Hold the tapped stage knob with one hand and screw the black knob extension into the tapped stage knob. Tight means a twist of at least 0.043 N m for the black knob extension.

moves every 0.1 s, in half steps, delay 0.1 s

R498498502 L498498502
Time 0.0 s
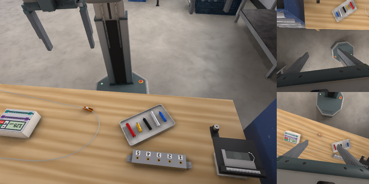C549 R443575363500600500600500504128e363505393 L567571411500600500400500495128e605488486

hold
L500498502
L502496500498498502500
L506496500496496504500
L510496497496494506500
L514496497494492506500
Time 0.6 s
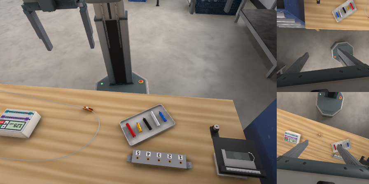C549 R443575363500600500600500505128e363505393 L568570411499600499400499494128e606489487

L518496495495490508500e511522515
L519498492493488511500e514528519
L521498488491488513500e516536521
L523500486491488515500e518544523
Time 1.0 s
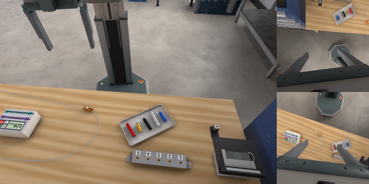C549 R443575363500600500600500504128e363505393 L571570410494600496401493489128e608494491

L525502486489486517500e518552523
L527504484489486519500e520560523
L527508480490486521500e520566521
L524510476488486523500e519574517
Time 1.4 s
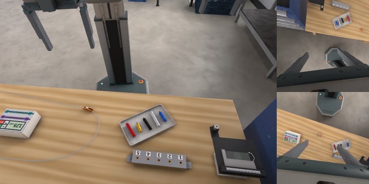C549 R443575363500600500600500504128e363505393 L575571407484598490403483482128e612503495

L522514472488486525500
L518516469488486527500
L513518465488488529500e514592497
L507522459488490529500e511598491
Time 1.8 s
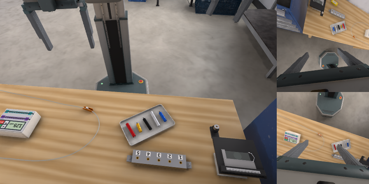C549 R443575363500600500600500504128e363505393 L579573402471594482409467476128e615516498

L500524454488492529500e507604481
L492526446488492531500e504606470
L483526439488494531500e499608458
L473524432488498531500e494606442
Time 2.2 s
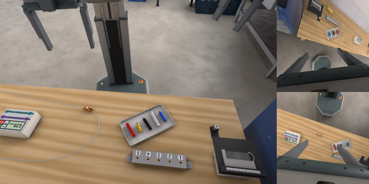C549 R443575363500600500600500504128e363505393 L580577393456586474417450474128e616532495

L460522423488500531500e487606431
L449518416488504531500e480602417
L437514409488506529500e473592408
L426508403490508527500e468576398
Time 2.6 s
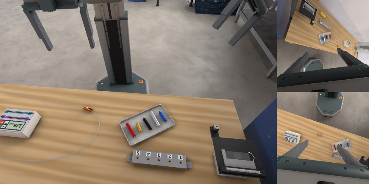C549 R443575363500600500600500504128e363505393 L575581381441574469429434477128e615549485

L416500400492508525500e461566389
L406496399494510523500e457550383
L396492398498510520500e448542376
L388488398501510518500e442528370
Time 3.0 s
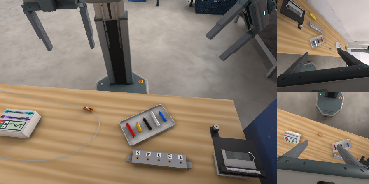C549 R443575363500600500600500504128e363505393 L562583364428563469439423484128e609560468

L380482401503510514500e436516367
L374476405505510510500e432500371
L371472412506510506500e428486371
L372472422510510501500e426470375
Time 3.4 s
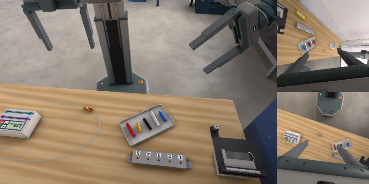C549 R443575363500600500600500504128e363505393 L543581347421556476445417486128e598564447

L374482433516512495500e420460380
L382496449521512486500e415456384
L393512464528512476500e411446393
L408524479534510467500e410440403
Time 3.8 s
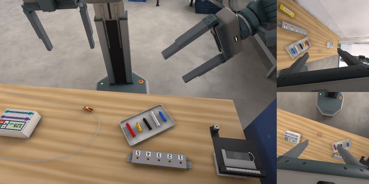C549 R443575363500600500600500504128e363505393 L522578335420559487443419483128e585558427

L427528490535506461500e413432410
L446524496533504459500e414432420
L460516499531502457500e414426430
L474506500527500456500e415430438
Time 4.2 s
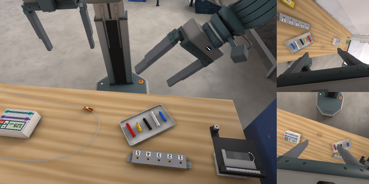C549 R443575363500600500600500504128e363505393 L508583332433575504428437472128e572548412

L484496499523496454500e417428444
Re504506498 L492486499519494454500e420430452
L500480498515492457500e425432458
L506474498513492461500e425438464
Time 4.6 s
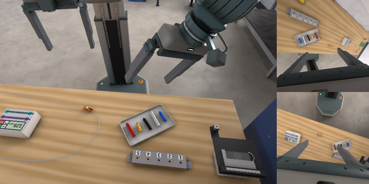C549 R443575363500600500600500504128e363505393 L505583331454588515415462464128e559536403

L510470497509492463500e432442471
L512468499507492467500e438446477
L512468499506492469500
L512468499504492474500
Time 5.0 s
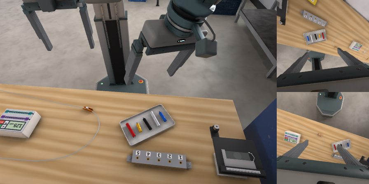C549 R443575363500600500600500504128e363505393 L506579331474595519411484458128e549525399

L508472501502492478500
L508476501501494482500
L506482504501496488500
L504486502501498492500
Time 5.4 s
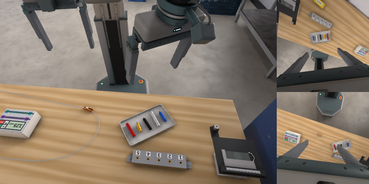C549 R443575363500600500600500504128e363505393 L508575330486597520412497453128e544520398

hold
hold
hold
hold
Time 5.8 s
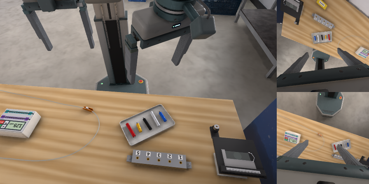C549 R443575363500600500600500504128e363505393 L508573330489597520412500453128e541518397

hold
L500498506
L499496508
L499496510
hold
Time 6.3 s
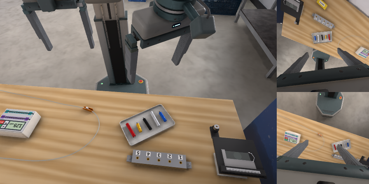C549 R443575363500600500600500504128e363505393 L508573330489597520412500453128e542518397

hold
L498498504
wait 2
R498500502 L498500504
R498506502e502512498 L498506504e490504497
R498516504e502520498 L498516504e490514497
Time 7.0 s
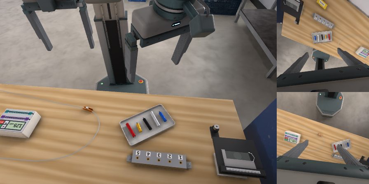C549 R443575363500600500600500504128e363505393 L508573330489597520412500453128e543518398

R500526504e504532498 L500526504e490526497
R500536502e504542498 L500536502e488540497
R500546502e504550498 L500546502e490548495
R498550502e502552498 L498550502e490550495
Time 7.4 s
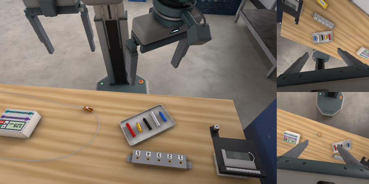C549 R443579363500600500600500504128e363509393 L508577330489597520412500453128e543521398

R498550502e502552498 L498548504e490550497
R498548502e502552498 L498548504e490552497
R500544504e504550498 L498544504e490550497
R500538504e504546498 L498538504e488546495
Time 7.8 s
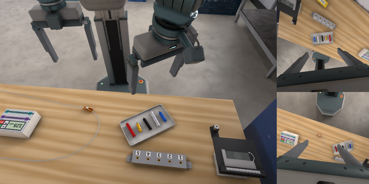C549 R443588363500600500600500504128e363517393 L508586330489597520412500453128e543529398

R500538504e504544500 L500538504e490544497
R498540502e504548500 L500538504e488546497
R498546502e504552500 L498544504e488552497
R498550502e504558498 L498548504e488556495
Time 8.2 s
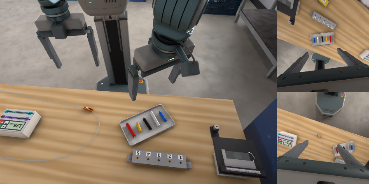C549 R443595363500600500600500504128e363524393 L508593330489597520412500453128e543536398

R500550502e504556498 L498550502e488556497
R500548502e504556498 L498550502e490554495
R500544502e504550498 L498544502e490548497
R498540502e502546498 L498540504e490546497
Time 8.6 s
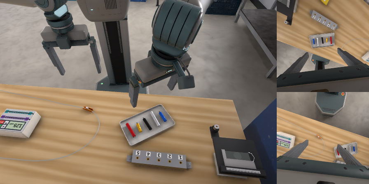C549 R443603363500600500600500504128e363533393 L508601330489597520412500453128e543545398

R498538502e502544500 L500538504e490544497
R498542502e502548500 L500542504e490546497
R500542502e504548500 L500540504e488548497
R500548502e504554500 L498546502e490552497
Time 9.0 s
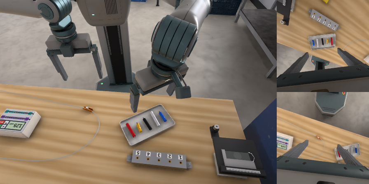C549 R443610363500600500600500504128e363540393 L508609330489597520412500453128e543552398

R500548502e504554498 L498548504e490554497
R498544502e502552498 L498546504e490552497
R498542502e502550498 L498544504e490550497
R498540502e502546500 L500540502e490546497
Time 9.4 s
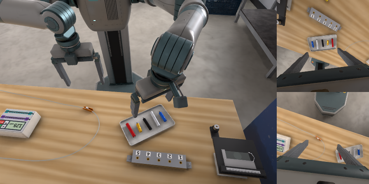C549 R443619363500600500600500504128e363548393 L508617330489597520412500453128e543560398

R500542504e504548500 L500540502e490546497
R500542504e504548500 L500540502e490548497
R500546502e504552498 L498544504e490550497
R500544502e502550498 L498544504e490550497
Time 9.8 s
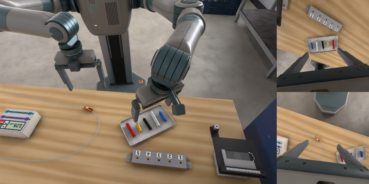C549 R443626363500600500600500504128e363555393 L508624330489597520412500453128e543567398

R498542502e502548498 L498542504e490548497
R498538502e502546500 L498540502e490546497
R498542502e502548500 L500542502e490548497
R500544502e504550500 L500544502e490548497
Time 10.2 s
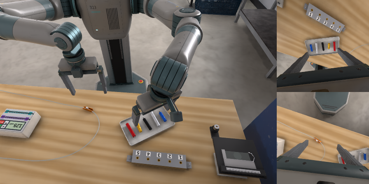C549 R443633363500600500600500504128e363563393 L508631330489597520412500453128e543575398

R500546502e504552498 L500544502e490550497
R500542502e504548498 L498542504e490548497
R500540502e502548500 L498540504e492548497
R498538502e502546500 L498538504e490546497
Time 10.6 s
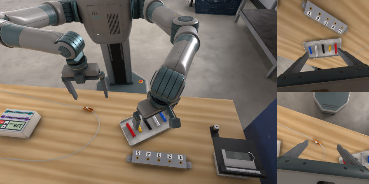C549 R443641363500600500600500504128e363570393 L508639330489597520412500453128e543582398

R498532502e502544500 L500530502e488542497
R498522502e502532500 L498520502e488532497
Re504520500 L498510502e490520497
R500502502
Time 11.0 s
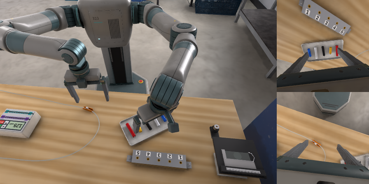C549 R443647363500600500600500504128e363577393 L508645330489597520412500453128e542589398

hold
hold
hold
L500504504498500500460
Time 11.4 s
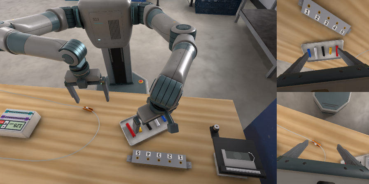C549 R443647363500600500600500504128e363578393 L508645330489597520412500453128e542590398

L498506504498500498460
L498516506498500498460
L496524506500500500460
L497534508500500500460
